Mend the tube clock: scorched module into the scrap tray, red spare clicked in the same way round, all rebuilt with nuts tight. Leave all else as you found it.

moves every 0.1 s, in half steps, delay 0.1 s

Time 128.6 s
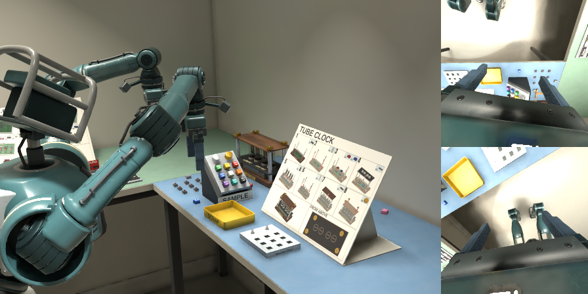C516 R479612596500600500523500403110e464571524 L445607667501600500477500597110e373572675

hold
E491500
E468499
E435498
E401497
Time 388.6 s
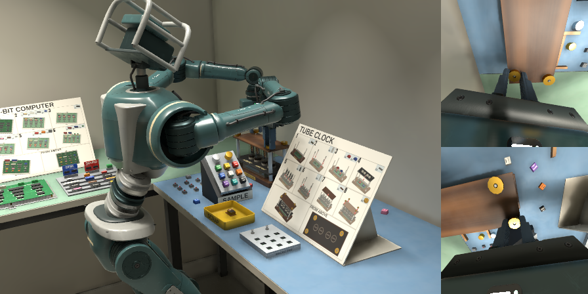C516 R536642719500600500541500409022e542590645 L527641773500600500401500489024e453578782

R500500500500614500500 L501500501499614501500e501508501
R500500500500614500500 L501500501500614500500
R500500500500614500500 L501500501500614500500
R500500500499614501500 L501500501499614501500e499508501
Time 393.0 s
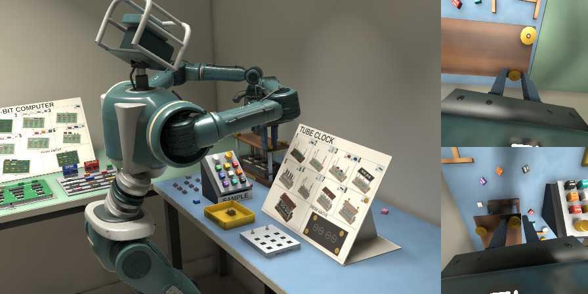C516 R536642719500600500427500431032e541588645 L527641774500600500457500590032e453582783

R500500500500386500500 L500500500501386499500
R501500499500386500500 L500500500501386499500
R500500500500386500500 L500500500500386500500e500490497
R500500500500386500500 L499500501500386500500
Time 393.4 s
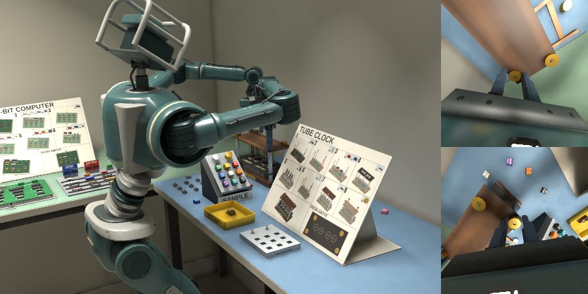C516 R536642719500600500502500400032e542590645 L527641774500600500404500528032e453580782

R500500500500386500500 L500500500501386499500
R500500500500386500500 L500500500501386499500e501488496
R500500500500386500500 L500498500500386500500
R500500500500384500500 L500498500500386500500e501484493
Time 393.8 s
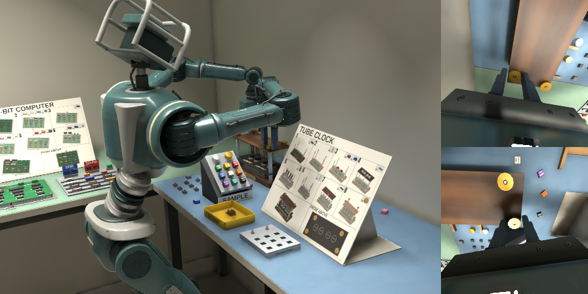C516 R536642719500600500576500435032e542591645 L527641774500600500415500448032e453578782

R500500500500394500500 L500502500501394499500
R500500500500432500500 L500500500501432499500
L500500500500474500500
R500500500500496500500
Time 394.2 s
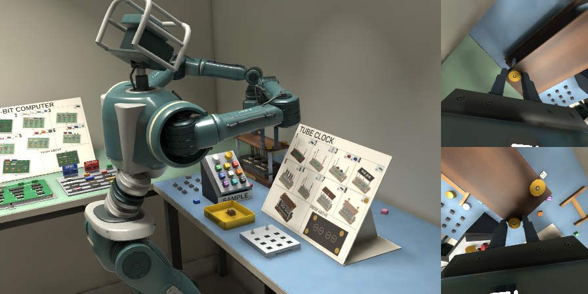C516 R536642719500600500600500491032e542592645 L527641774500600500460500408032e453576781

hold
R500500500500508500482 L500500500500508500482
R500500500500548500500e499488501 L500500500500546500500
R500500500500588500500 L500500500499588501500
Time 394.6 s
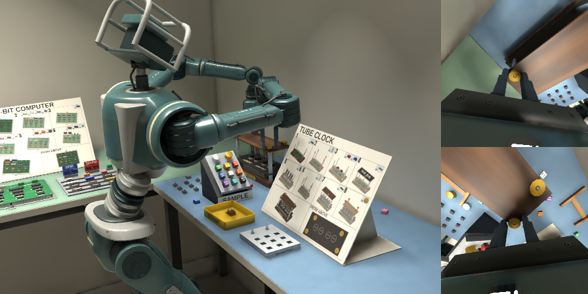C516 R536642719500600500599500485027e542592645 L527641773500600500456500410023e453576781

R500500500500610500500 L499500501499610501500e499510504
R500500500500614500500 L500500500500614500500
R500500500500614500500 L500500500500614500500
R500500500500614500500 L500500500499614501500e500510503
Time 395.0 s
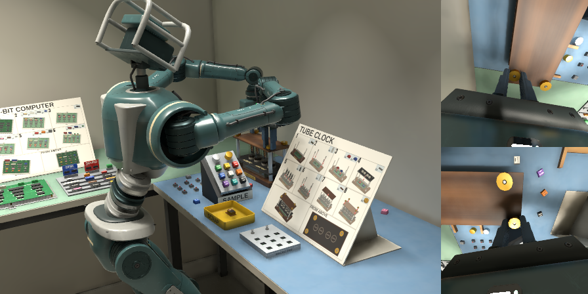C516 R536642719500600500550500414023e542590644 L527641773500600501402501478022e453579782

R500500500500614500500 L500500500499614501500
R500500500499614501500 L501500501499614501500
R500500500499614501500 L501500501499614501500e501508501
R500500500500614500500 L500500500499614501500
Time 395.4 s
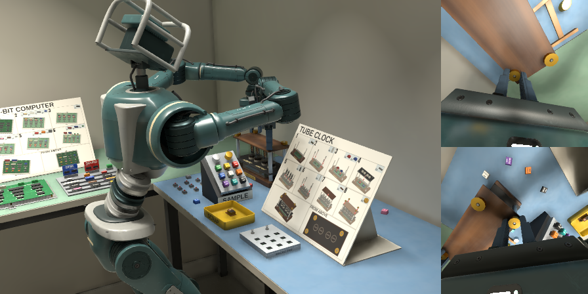C516 R536642719500600500470500405023e541589644 L527641773500600500419500558022e453581783

R500500500499614499500 L500502500499614501500
R500500500497614500500 L500502500499614501500e501508501
R500500500499614501500 L500502500499614501500
R500500500500614500500 L500502500499614501500
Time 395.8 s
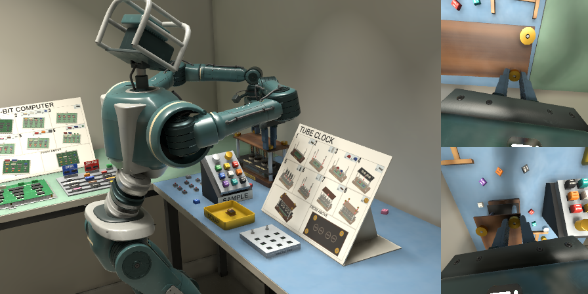C516 R536642719500600500414500449023e541587645 L527641774500600500478500598022e453582783

R500500500500614500500 L500502500499614501500e503504500
R500500500500614500500 L500502500499614501500
R500500500499614501500 L500502500499614501500
R500500500499614501500 L500502500499614501500
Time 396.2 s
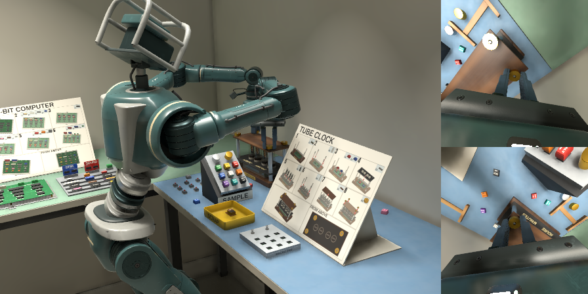C516 R536642719500600500405500530023e541586644 L527641774500600500558499582022e453584783

R500500500500614500500 L500502500499614501500e503504500
R500500500500614500500 L500502500499614501500
R500500500500614500500 L500502500499616501500
R500500500499614501500 L500502500499616501500e503506500
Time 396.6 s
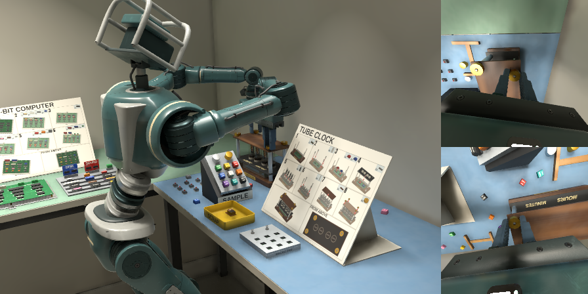C516 R536642719500600500458500591023e541584644 L527641774501600501599499512022e453585784

R500500500499614501500 L500502500499614501500
R500500500500614500500e494480503 L500502500499614501500
R500500500499614499500 L500502500499614501500
R500500500499614499500 L500502500499614501500e503506500
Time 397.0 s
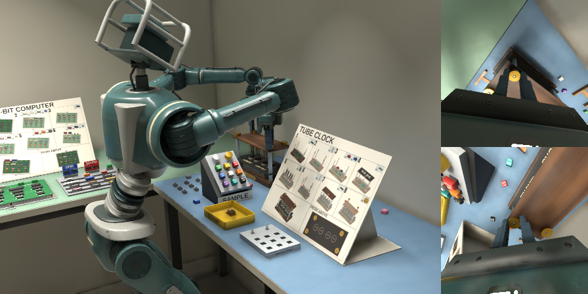C516 R536642719500600500539500592023e540581645 L527641774501600500575500434022e453587784

R500500500500614500500 L500502500499614501500
R500500500499608501500 L500502500499606501500
R500500500499568501500 L500502500500568500500
R501500501500526500500 L500502500500526500500
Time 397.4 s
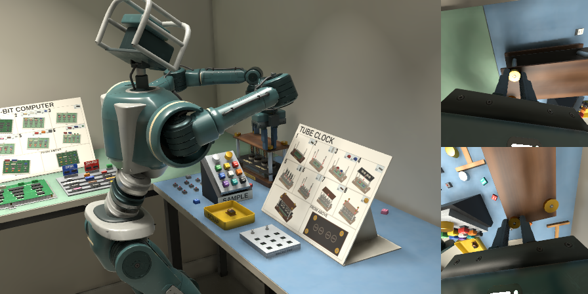C516 R536642719500600500594500535023e539577645 L527641774501600500505500400022e453589784

hold
hold
R500500500500454500510 L500502500500454500510e501492499
R500500500500406500509 L500502500500406500500
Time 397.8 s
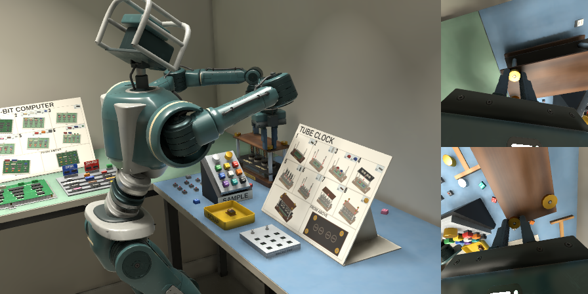C516 R536642719500600500593500536023e538577645 L527641774501600500506500400022e453589784

R500500500500386500500 L500500500500386500500e501492499
R500500500500386500500 L500498500501386499500
R500500500500386500500 L500498500503386500500e499492499
R500500500500386500500 L500500500500386500500
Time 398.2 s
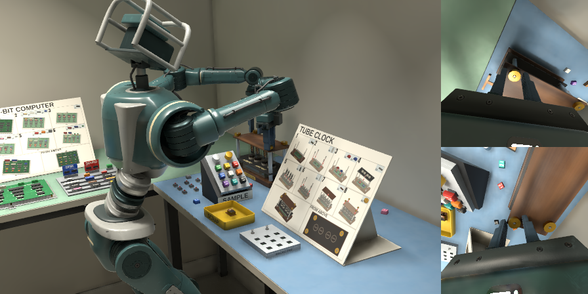C516 R536642719500600500537500593032e540580645 L527641774500600500577500436032e453587784

R500500500500386500500 L501500501500386500500e500488497
R500500500500386500500 L500500500501386499500
R500502500500386500500 L500498500503386500500
R500500500500386500500 L500500500500386500500
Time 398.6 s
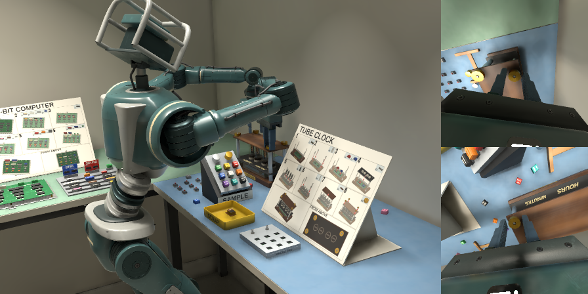C516 R536642719500600500447500585032e540584645 L527641774500600501597500524032e453586784

R500500500500386500500 L500500500500386500500e503490497
R500500500501386501500 L500500500501386499500
R500500500501386501500 L500500500501386499500
R500500500500386500500 L500500500500386500500e503492497
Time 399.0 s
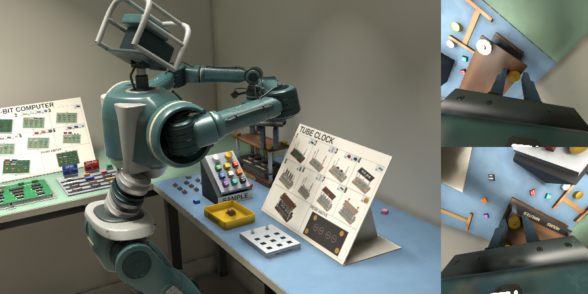C516 R536642719500600500404500528032e541586645 L527641774500600501556499583032e453584783

R500500500500386500500 L500500500500386500500
R500500500500386500500 L500498500501386499500
R500500500500386500500 L500500500501386499500e503490497
R500500500500386500500 L500500500500386500500
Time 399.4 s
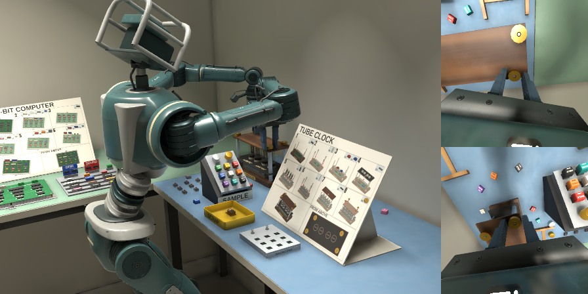C516 R536642719500600500415500448032e541588645 L527641774500600501476500597032e453583783

R500500500501386501500 L500500500500386500500
R500500500501386501500 L500502500500386500500e500490497
R500500500500386500500 L500500500501386499500
R500500500500386500500 L500498500501386499500
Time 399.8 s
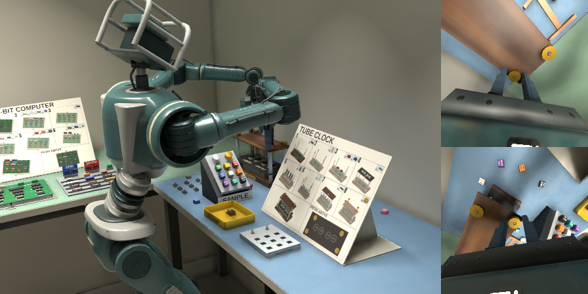C516 R536642719500600500492500400032e542590645 L527641774500600500407500538032e453580782

R500500500500386500500 L500500500500386500500e499488496
R500500500500386500500e500502500 L500500500500386500500
R500500500500386500500 L500500500501386499500
R500500500500386500500 L500500500501386499500
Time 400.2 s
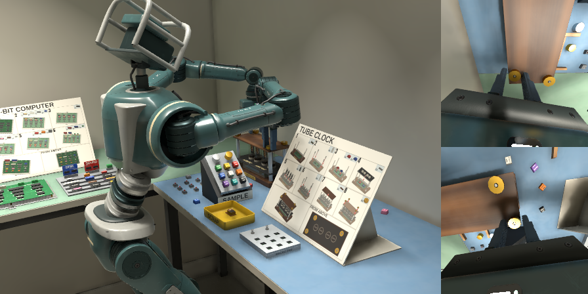C516 R536642719500600500561500421032e542591645 L527641774500600500406500466032e453578782

R500502500501386501500 L499500501500386500500e501488496
R500500500501392501500 L500500500500394500500
R500500500500432500500 L501498499501432499500
R500500500500474500500 L500500500
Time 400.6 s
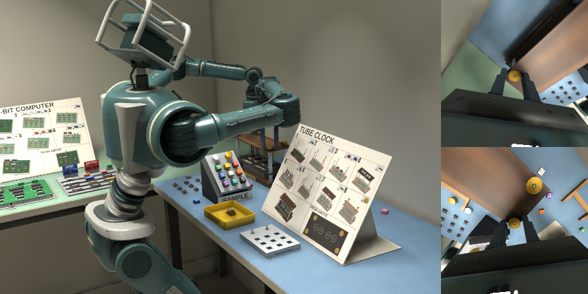C516 R536642719500600500599500487032e542592645 L527641773500600500456500410032e453576781

L499500501500496500500
hold
R500500500500508500482 L500500500500508500482
R500500500499548499500 L500500500500546500500
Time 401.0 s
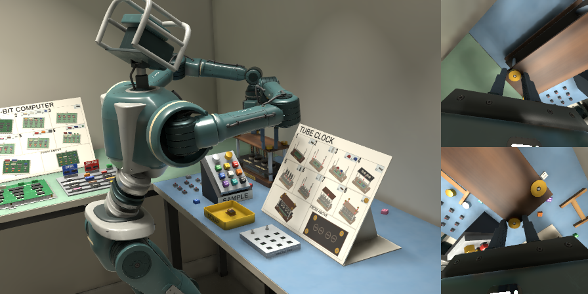C516 R536642719500600500600500491032e542592645 L527641774500600500461500408032e453576781

R500500500499590499500 L500502500499588501500e501508501
R500500500500610500500 L500502500499610501500
R500500500500614500500 L500502500500614500500
R500500500500614500500e499486499 L500502500499614501500e500510503
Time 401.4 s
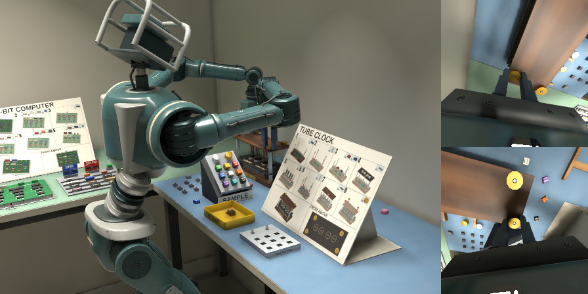C516 R536642719500600500575500433024e542592645 L527641773500600500414500449024e453577781

R500500500500614500500 L500502500499614501500
R501500501499614499500 L500502500499614501500
R500500500499614499500 L500502500499614501500e500510503
R500500500500614500500 L500502500499616501500
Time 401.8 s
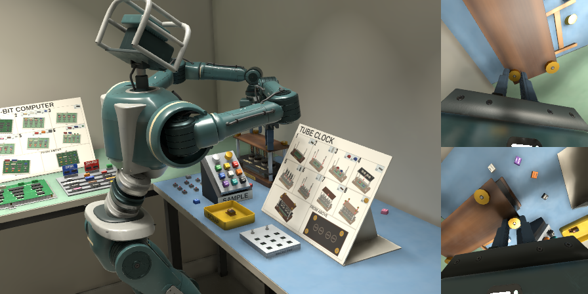C516 R536642719500600500490500400024e541589645 L527641774501600500408500539024e453581783

R500500500500614500500 L500502500499616501500
R500500500500614500500 L500502500499614501500e501508501
R500500500499616501500 L500502500500614500500
R500500500499614501500 L500502500500614500500
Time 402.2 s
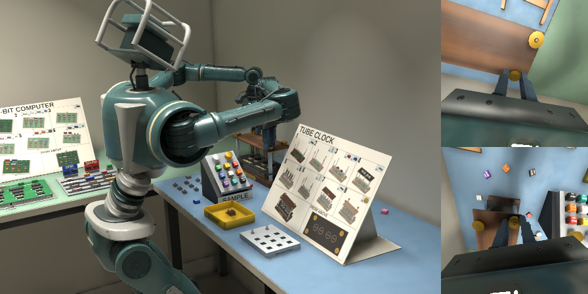C516 R536642719500600500420500441024e541588644 L527641774501600500468500595023e453582783

R500500500500614500500 L500502500500614500500e501506501
R500500500500614500500 L500502500500614503500
R500500500499614501500 L500502500500614503500
R500500500499614501500 L500502500499614501500e499508501
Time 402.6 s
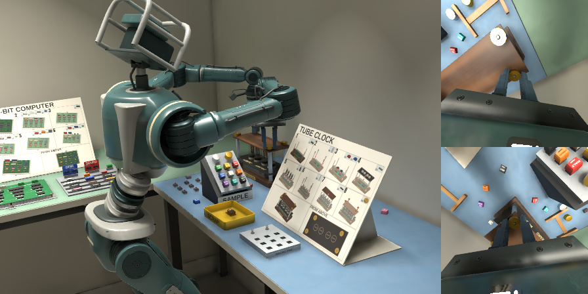C516 R536642719500600500400500509024e541586644 L527641774500600500539500592023e453584783

R500500500500616500500 L500502500497614500500
R500500500500616500500 L500502500499614501500
R500500500500614500500 L500502500499614501500e499508501
R500500500500614500500 L500502500499614501500
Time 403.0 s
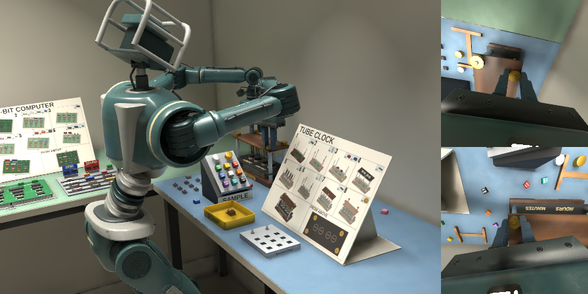C516 R536642719500600500449500586024e541584644 L527641774500600500597500522023e453586784

R500500500500614500500 L500502500499616501500e500502500
R500500500500614500500e496482501 L500502500499614501500
R500500500500614500500 L500502500499614501500
R500500500499614501500 L500502500499614501500
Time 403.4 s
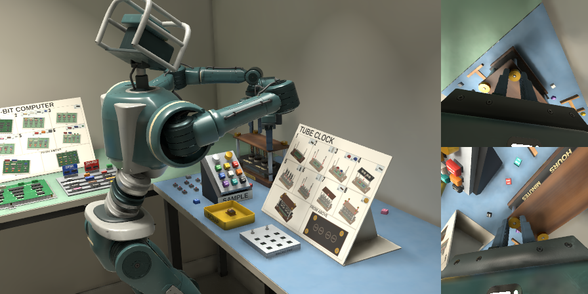C516 R536642719500600500520500598024e540582645 L527641774500600500587500452023e453586784

R500500500499614501500 L500502500499614501500e500504500
R500500500500614500500 L500502500499614501500
R500500500500606500500 L500502500500608500500
R500500500499568501500 L500502500500568500500
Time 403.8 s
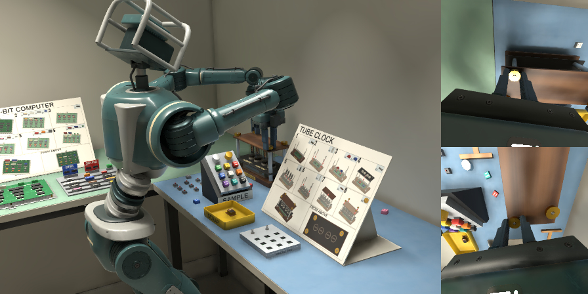C516 R536642719500600500586500552024e539579645 L527641774500600500523500403023e453588784

L500502500500526500500
R500500500500504500500
hold
hold
R500500500500454500510 L500502500500454500510e501494499
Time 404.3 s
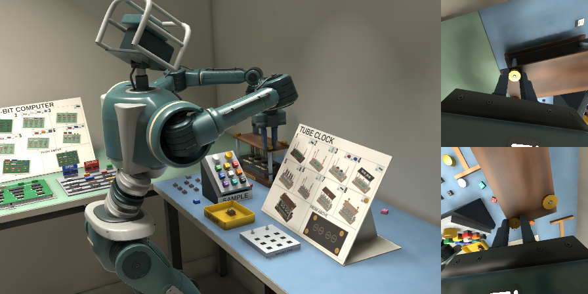C516 R536642719500600500594500533024e539578645 L527641774500600501502501400023e453589784

R500500500500408500508 L500502500500406500509
R501500501500388500500 L501500501500386500500
R501500501500386500500 L501498501501386499500e501492499
R500500500500386500500 L500498500501386499500
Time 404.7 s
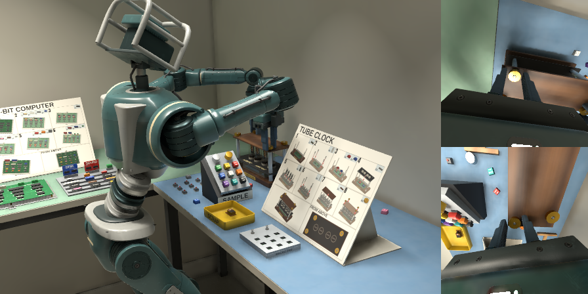C516 R536642719500600500565500576032e540580645 L527642774500600500553500415032e453588784

R499500499500386500500 L501498499501386499500
R500500500500386500500 L500500500500386500500e501494499
R500500500500386500500 L500502500500386500500
R500500500500386500500 L500500500500386500500e499490499
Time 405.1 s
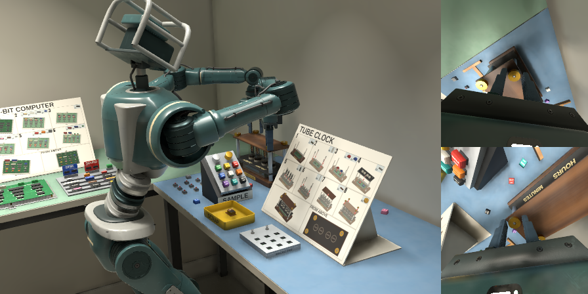C516 R536642719500600500487500599032e540583645 L527641774500600500598500482032e453587784

R500500500500386500500 L500500500501386499500
R500502500501386501500 L500498500503386500500
R500500500501386501500 L500500500500386500500e500490497
R500500500500386500500e500502500 L500500500500386500500
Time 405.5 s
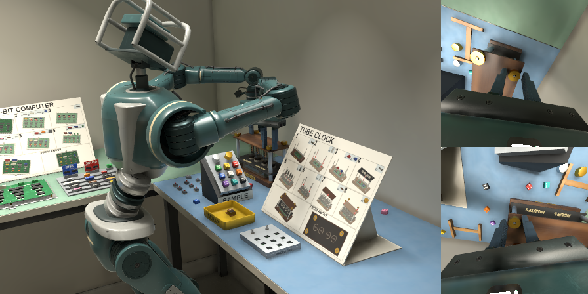C516 R536642719500600500417500556032e541586645 L527641774500600501579499561032e453585784

R500500500500386500500 L500500500500386500500
R500500500500386500500 L500500500501386499500
R500500500500386500500 L500502500501386499500
R500500500501384501500 L500500500500386500500e500488497
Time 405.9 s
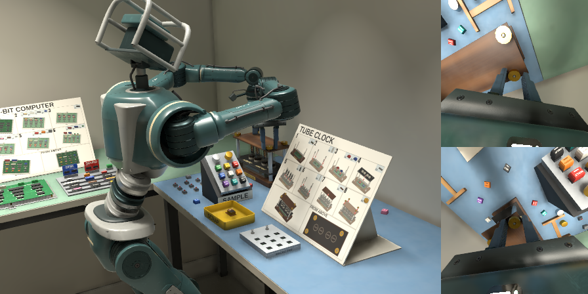C516 R536642719500600500403500477032e541587645 L527641774500600500507500600032e453584783

R500500500501386501500 L500500500500386500500
R500500500500386500500 L500498500501386499500
R500500500501386499500 L500500500501386499500e500490497
R500500500500386500500 L499500501500386500500
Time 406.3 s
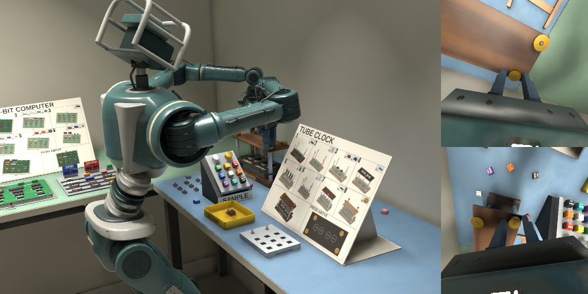C516 R536642719500600500453500412032e541589645 L527641774500600500431500572032e453582783

R500500500500386500500 L500500500500386500500
R500500500500386500500 L500500500501386499500e501486496
R500500500500386500500 L500500500501386499500
R500500500500386500500 L500498500500386500500
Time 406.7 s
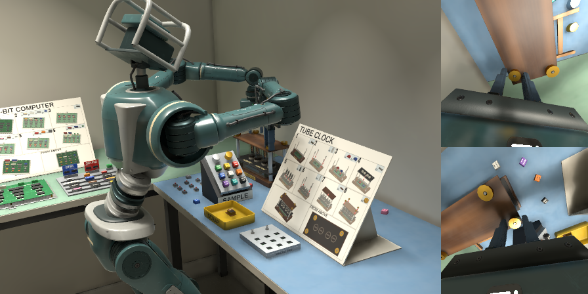C516 R536642719500600500543500410032e542591645 L527641774500600501401500487032e453579782

R500500500500386500500 L500500500500386500500e501490496
R500500500500386500500 L500500500501386499500
R500500500500394500500 L500500500501394499500
R500500500500432500500 L500500500500432500500e501490496
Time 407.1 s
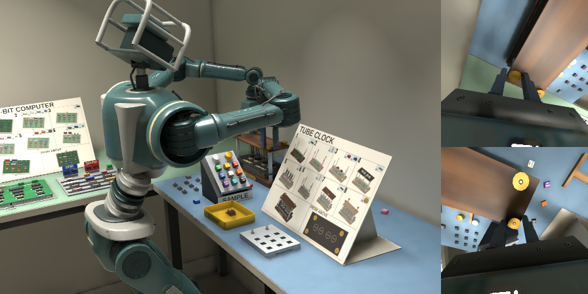C516 R536642719500600500592500462032e542592645 L527641774500600500435500424032e453577781

R500500500500474500500 L500500500500474500500
hold
L500500500
R500502500500508500482 L500500500500508500482
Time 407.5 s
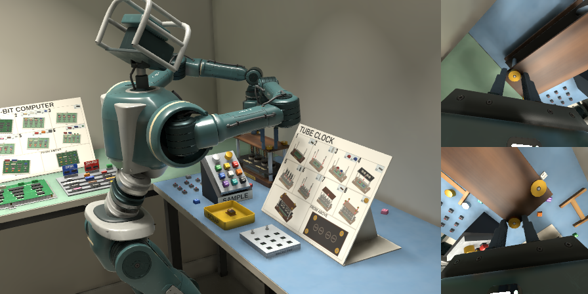C516 R536642719500600500600500491032e542592645 L527641774500600500461500408032e453576781

R500500500500544500500 L500500500500544500500
R500500500500584500500 L500500500500582500500
R501500501500604500500 L500500500499602501500e499512504
R501500501500606500500 L500500500499608501500
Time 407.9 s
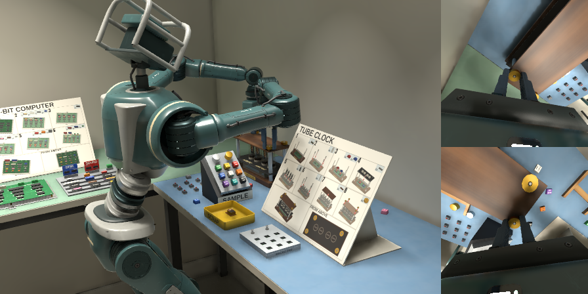C516 R536642719500600500592500461022e542592645 L527641773500600500435501424024e453577781

R501500501500606500500e499488501 L500500500499608501500e500508503
R501500501500608500500 L500500500499608501500
R501500501500608500500 L500502500499606501500
R500500500500608500500 L500502500499606501500e501508501
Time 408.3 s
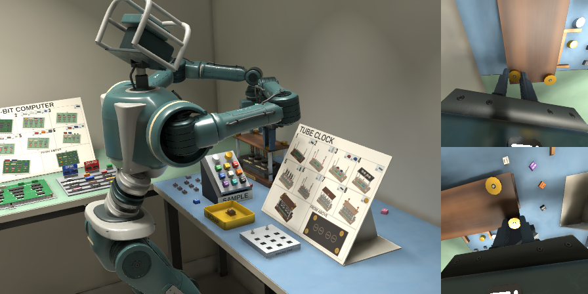C516 R536642719500600500538500407022e542590645 L527641773501600501400501493024e453579782

R501500501500608500500 L500502500499608501500
R501500501500608500500 L500502500500608503500
R501500501500606500500 L500502500500608503500e503508500
R500500500500608500500 L500502500500608503500
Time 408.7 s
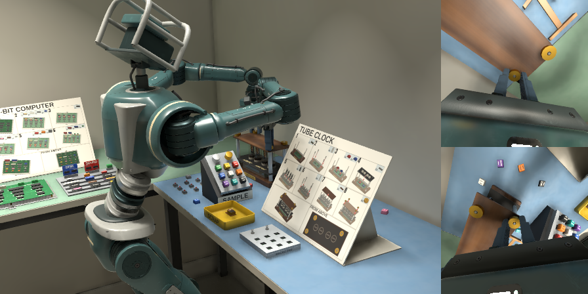C516 R536642719500600500452500412022e542589645 L527641773501600500431500572024e453582783

R500500500500608500500 L500502500499608501500
R500500500499608501500 L500502500499608501500e503504500
R500500500499606501500 L500502500500608500500
R500500500500606500500 L500502500500606500500
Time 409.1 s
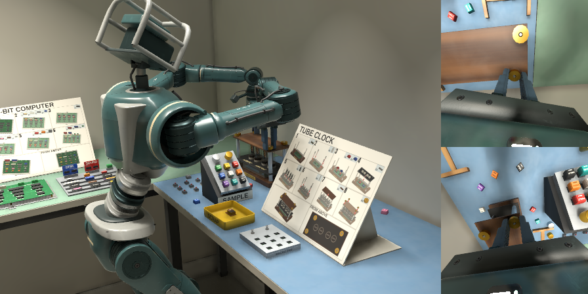C516 R536642719500600500404500472022e541588645 L527641774500600500503500600024e453583783

R500500500500608500500e497482500 L500502500499606501500
R500500500499608501500 L500502500499610501500
R500500500499608501500 L500502500500610500500e499504501
R500500500500608500500 L500500500500608500500
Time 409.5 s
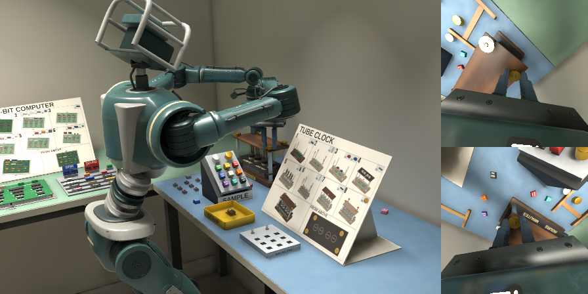C516 R536642719500600500408500539022e541585644 L527641774500600500565500576023e453585784

R500500500500608500500 L500500500499608501500
R500500500500608500500 L500502500499610501500e503506500
R500500500499610501500 L500502500500610500500
R500500500499610501500 L500500500500610500500
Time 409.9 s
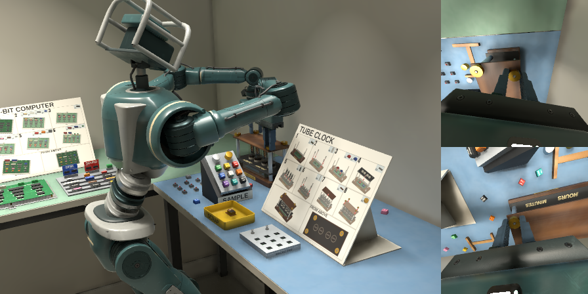C516 R536642719500600500470500595023e540583644 L527641774500600500600500498024e453587784

R501500501499612499500 L500500500499610501500e500504500
R500500500499604499500 L500500500499602501500
R500500500500566500500 L500500500500566500500
R501500501500526500500 L500500500500526500500
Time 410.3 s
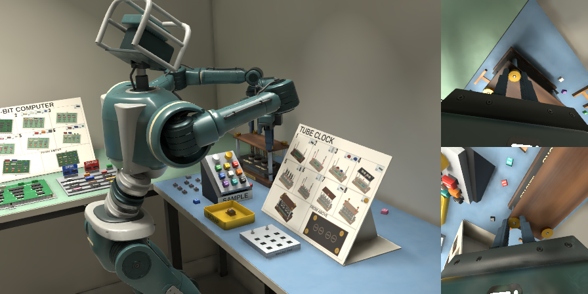C516 R536642719500600500537500593023e540581645 L527641774500600500577500437024e453587784

L500500500500506500500
hold
hold
L500500500500530500500
